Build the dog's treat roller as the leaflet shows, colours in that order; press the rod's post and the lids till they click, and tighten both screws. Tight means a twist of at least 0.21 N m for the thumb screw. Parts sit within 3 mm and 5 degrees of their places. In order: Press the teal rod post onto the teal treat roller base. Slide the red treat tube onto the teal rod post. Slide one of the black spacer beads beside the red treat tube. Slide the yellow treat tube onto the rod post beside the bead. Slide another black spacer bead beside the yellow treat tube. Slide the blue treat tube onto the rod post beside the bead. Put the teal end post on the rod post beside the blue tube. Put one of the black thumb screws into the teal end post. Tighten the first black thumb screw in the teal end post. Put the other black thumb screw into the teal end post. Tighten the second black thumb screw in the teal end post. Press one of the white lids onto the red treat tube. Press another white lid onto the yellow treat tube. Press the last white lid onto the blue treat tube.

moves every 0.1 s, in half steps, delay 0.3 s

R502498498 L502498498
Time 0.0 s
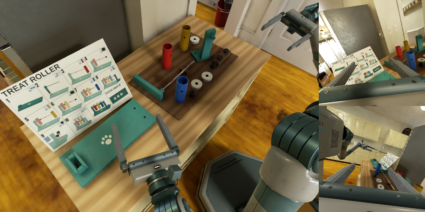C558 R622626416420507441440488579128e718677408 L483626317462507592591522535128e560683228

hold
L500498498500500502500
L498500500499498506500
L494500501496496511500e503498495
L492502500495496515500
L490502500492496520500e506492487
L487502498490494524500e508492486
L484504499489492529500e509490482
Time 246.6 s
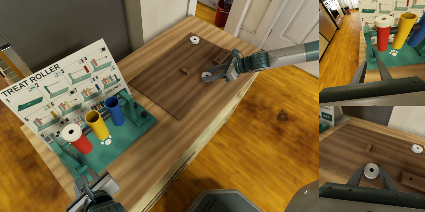C558 R561685417436569533546500589055e684610385 L438660285446567551569500572040e475670185

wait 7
R499496496
hold
hold
hold
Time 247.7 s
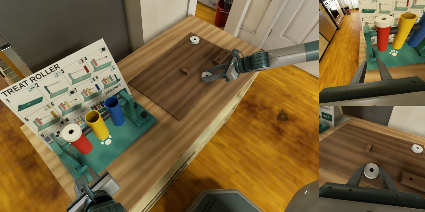C558 R561685417436569533547500589055e684610385 L439660285446567551569500572040e475670185

R500476498
R497452496
R485422485500498500500
R468406469500494500500
R446406449500492500500
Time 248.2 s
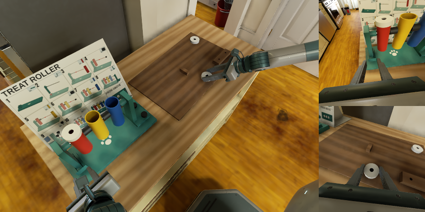C558 R561684417436569533547500589055e684610385 L439660285446567551569500572040e475670185

R425416435500488500500
R412426423500488500500e425490533
R410430421500488500500e417486534
R409430419500486500500e413484533
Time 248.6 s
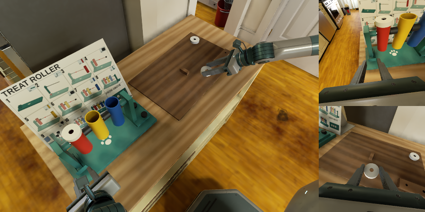C558 R556670413435569532544500590055e683607386 L439660285446567551569500572040e475670185

R411430419500486500500e406484530
R409428419500486500500e397480528
R409430419500486500500e395478524
R409430419500486502500e394472520
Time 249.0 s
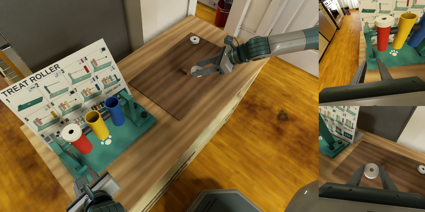C558 R540657399433569527537500593055e670605391 L438660285446567551569500573040e475670185

R411430419500486502500
R412428421500488502500
R412428421500488500500
R409432419500488500500e384460498
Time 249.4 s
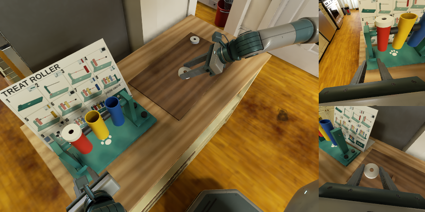C558 R524645385431570521529500596055e651601396 L438660285446567551569500573040e475669185

R409436417500486500500e384460491
R407442416500486502500e385464485
R406450414500486502500e382470478
R402462413500486502500e381476472
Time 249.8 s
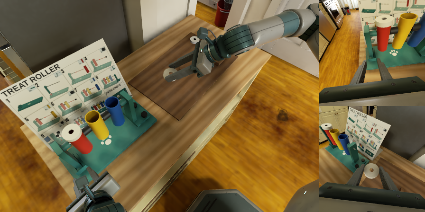C558 R505631370430570515521500598055e626592396 L438660285446567551569500573040e475669185

R402476411500486500500e380482466
R399488409500486502500e383492461
R399498409500486502500e386498456
R400508411500488502500
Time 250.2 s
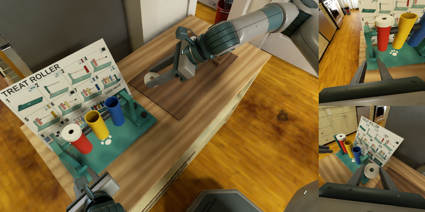C558 R490624356429569509513500599055e610588393 L438660285446567551569500573040e475670185

R400512411498488502500
R402514411498488502500
R407512416500488502500e403508439
R438508441500492502500e435502455
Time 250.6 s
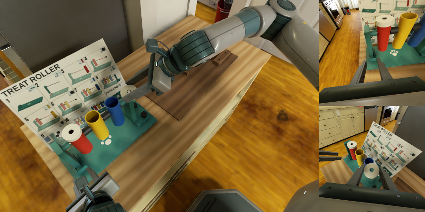C558 R469624338428570503504500600055e585587383 L438660285446567551569499573040e475670185

R472502471e467506478
R497498494e493504495
Re498508500
hold
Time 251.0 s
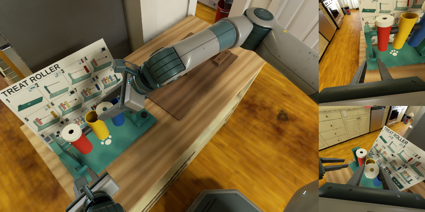C558 R454626325428570498498500600055e572588375 L438661284447567551569499573040e475670185

hold
hold
hold
hold
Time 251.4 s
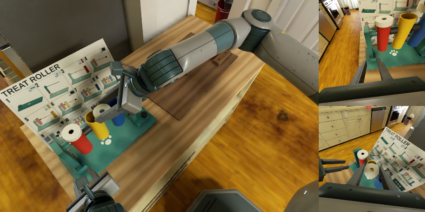C558 R454626325428569498498501600055e572588375 L438660285446567552569499572040e475669185

R507496503
hold
hold
R504498501
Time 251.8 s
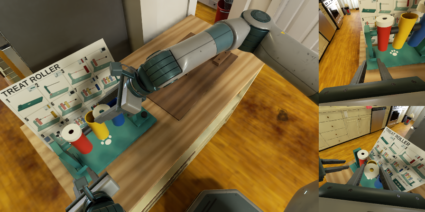C558 R454626325428569498498501600055e572588375 L438660285446567551569499572040e475669185

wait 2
R484500499
R465504498
R451508497
R451510497500500500500
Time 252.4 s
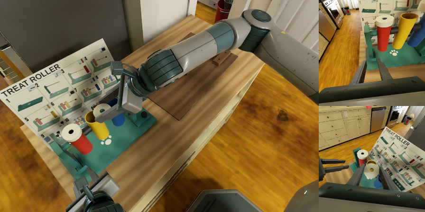C558 R454626325428569498498501600055e572588375 L438660285446567551569499572040e475669185

R465514496
R484516499
R498514500
hold
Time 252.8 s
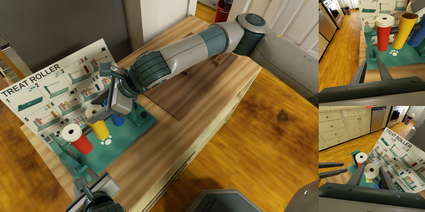C558 R446628325428570497497501600055e567589371 L438660285446567551569499573040e475669185

hold
hold
hold
hold
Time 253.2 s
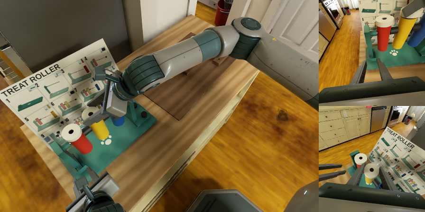C558 R444630325428569498497501600055e565591370 L438660285446567551569499572040e475669185

hold
R502496498
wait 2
R504498501
R504498501
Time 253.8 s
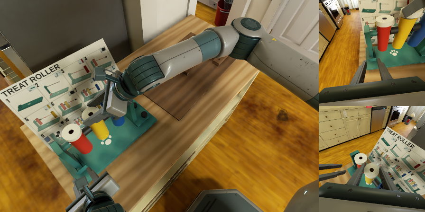C558 R444630325428569498497501600055e565591370 L438660285446567551569499572040e475669185

hold
R504500499
R504504501502500500500
R506508501
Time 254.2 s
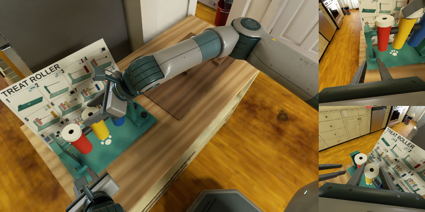C558 R444630325428569498497501600055e565591370 L438660285446567551569499572040e475669185

R504510501
R504510501
R502510502
R502506502
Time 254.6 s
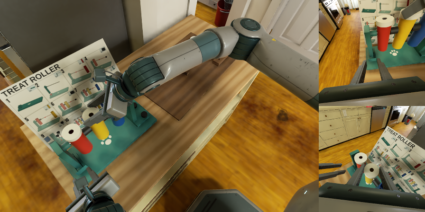C558 R444632325428570498497500600055e565592370 L438660285446567551569499572040e475669185

hold
hold
R504498499
hold
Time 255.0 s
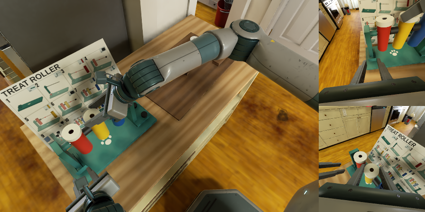C558 R444633325428570498497500600055e565593370 L438660285446567551569499572040e475669185

hold
R504502499
R504508499
R504514499
R504518499
R502520502
R502522502
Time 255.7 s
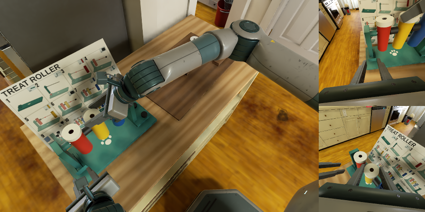C558 R444634325428569498497500600055e565593370 L438660285446567552569499572040e475669185

R502524502
hold
hold
R502524502
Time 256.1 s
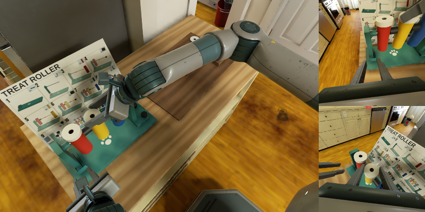C558 R444634325427568498497500600055e565595371 L438660284446567552569499572040e475669185

hold
hold
R502514502
R504504499
R502502502
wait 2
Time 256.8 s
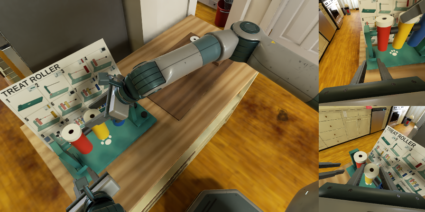C558 R444634325427568498497500600055e565595371 L438660285446567552569499572040e475669185

hold
hold
R504502501500500498514
hold
hold
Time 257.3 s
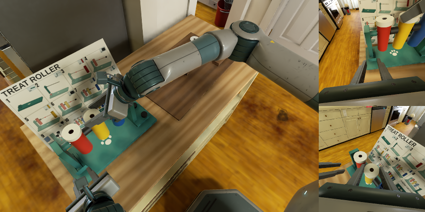C558 R444634325428569498497500600055e565594370 L438660285446567552569499572040e475669185

hold
R506492499
R514470499
R525446503
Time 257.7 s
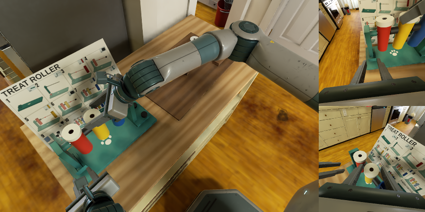C558 R444634325428570498497501600069e565594370 L438660285447567551569499572040e475669185

R542428518502504502500
R556426540502508502500
R568448571500512502500
R573476596500516502500
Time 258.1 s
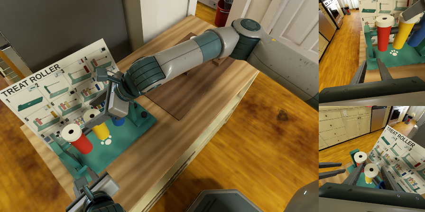C558 R446629326428570498497500600069e568590372 L438660285447567552569499572040e475669185

R576498614500518502500e583502553
R575502618500520502503
R575502618500520502500
R577502616502520502500
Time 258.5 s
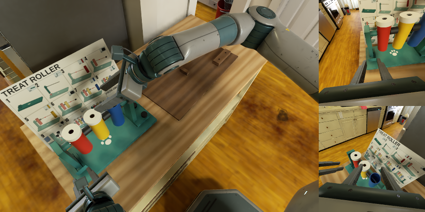C558 R458621339427569504505499600069e581587381 L438660285447567552569499572040e475669185

R577506616502520502500e591510540
R577508616502520502500
R577514618502520502500
R577518616502520502500
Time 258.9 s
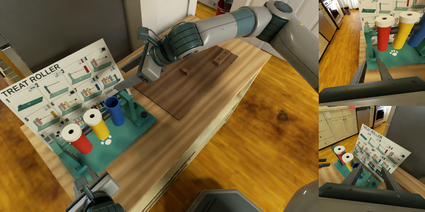C558 R469621357427568512516499599072e593588387 L438660285447567552569499572040e475670185

R577524616500520502500e586524522
R574530614500520502500e581520517
R574538612502522502500
R573542608502522502500
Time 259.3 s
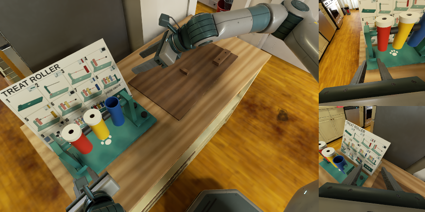C558 R482624378429566522528498596072e609591393 L438660285447567552569499572040e475669185

R573546606502520502500
R571548607503520504503e566530506
R571550609503520504500
R571550607503520504500
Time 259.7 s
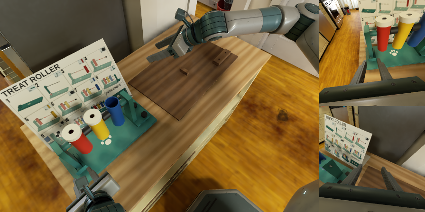C558 R495630399431565532540498592072e624595396 L438660285447567551569499572040e475670185

R573552606500520502500
R573552606500522502500e548526497
R573550606502522502500e544524496
R573550604502520502500e544518496
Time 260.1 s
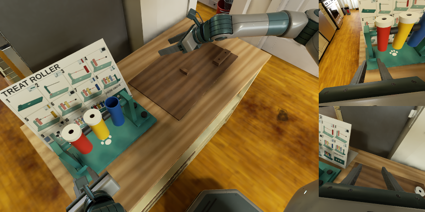C558 R509641421435564541552498585075e640602397 L438660285446567552569499572040e475670185

R573550604503520504500
R573548606503520504500
R571548607503520504500
R573550606502520502500e519522494
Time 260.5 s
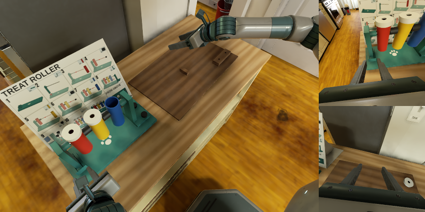C558 R521649437439563549562498579075e646605396 L438660285446567551569499572040e475669185

R573550604502522502500e511518496
R573548604502522502503e504516497
R573550604502522502500e498520498
R573548604503520504500
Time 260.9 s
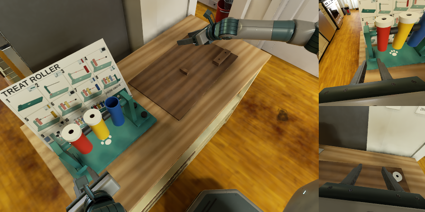C558 R533659457445561556571499571075e652610395 L438660285446567551569499572040e475670185

R573550604503520504500
R569546597503520504500
R549530566502514502500
R524512530
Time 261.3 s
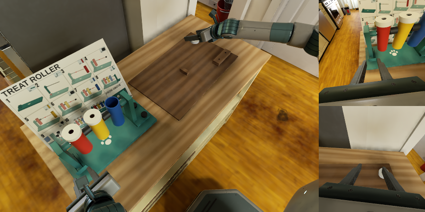C558 R546668476452560563579500561078e653612395 L438660285446567551569499572040e475670185

hold
hold
hold
hold
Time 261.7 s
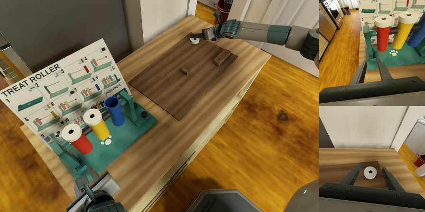C558 R555675490456559568584500554078e652616394 L439660285446567551569500572040e475670185

hold
R497496496
hold
R497496496
hold
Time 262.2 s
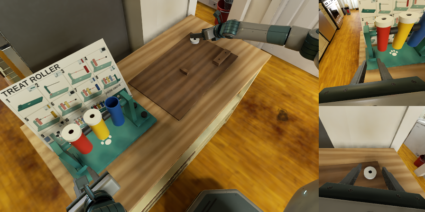C558 R555675490457559568585500553078e652616394 L439660285446567551569500572040e475670185

hold
R496516501500500500494
R493534505500500500489
R490546510
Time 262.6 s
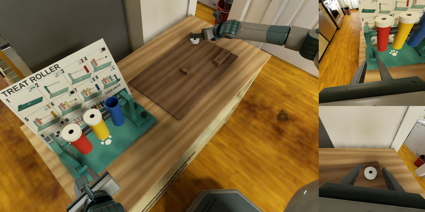C558 R555674490457559568584500553078e652616395 L439660285446567551569500572040e475670185

R492542512e465518500
R493534507
R497522505
hold
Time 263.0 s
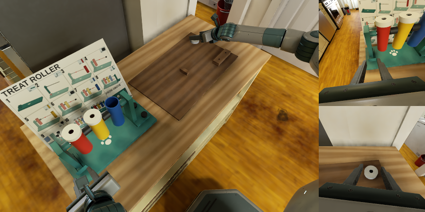C558 R553682492457559568584500554067e647620395 L438660285446567551569500572040e475670185

hold
hold
R500498498500500500460
R500498498500500500460
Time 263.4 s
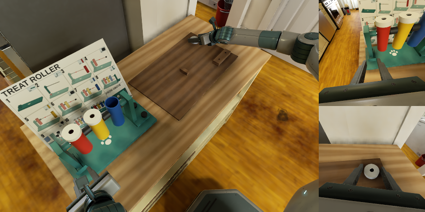C558 R553685493457559568584500554067e645621394 L439660285446567551569499572040e475670185

R502496498500500500460
R502496498500500500490
R502496498500500500490
R502496498500500500490
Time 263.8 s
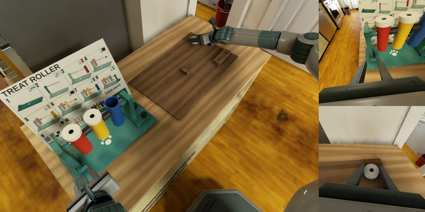C558 R553685493457559568584500554056e645621394 L438660285446567551569500572040e475670185

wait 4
R499476496
R499454494
R490426481502498500500
R481414463500496500500
R465418433500490500500e519464505
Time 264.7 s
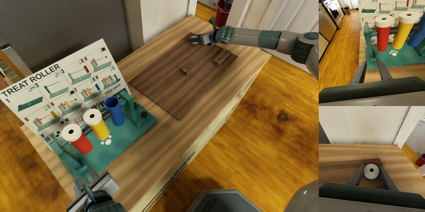C558 R553683493457559568584500554056e646619395 L438660285446567551569500572040e475670185

R452432409500486500500e519470503
R441444395500484500500e513476502
R440450389500484500500
R438450388498484500500
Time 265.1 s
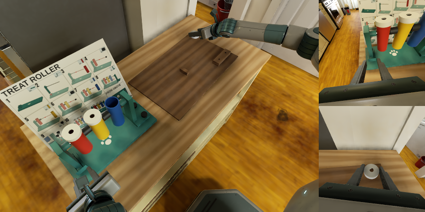C558 R548669485454559567583500556056e651613395 L439660285446567551569500572040e475670185

R438450388498484500500
R438448390498484500500
R438450390500482500500e482484503
R438450390500482500500e474482505
